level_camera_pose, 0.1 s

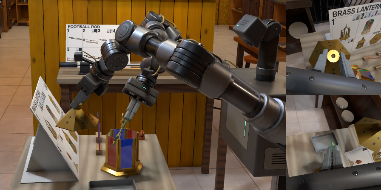R -33 503 1459, -38 70 -60, -89 -46 3, 2. L -193 447 1416, -56 80 23, 37 0 93, 29. Camera 1559, 1 28 96, 100 -3 0
R492626615462570440411454503002 L452612604444580523537500593029

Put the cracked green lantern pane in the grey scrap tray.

R490636607455564437420440497000 L452612604444580523537500593000
